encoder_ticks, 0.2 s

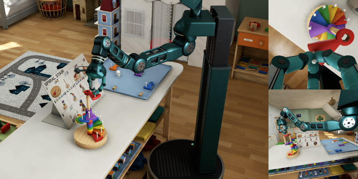R joints -35 82 56 22 -99 151, 565 387 336, 9 2 -100, -28 -96 -4, 0, tips 0 -7 152, 8 5 151, -6 3 152. Torso joints 506. Base. Camera 426 1989 1327, -3 -85 -52, -100 3 1
1646,2982,2682,2297,917,3770,0,0,-7,152,8,5,151,-6,3,152,506,0,0,2048

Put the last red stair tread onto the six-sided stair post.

1646,2968,2694,2296,919,3769,0,2,3,146,-8,-7,139,7,0,145,506,0,0,2048
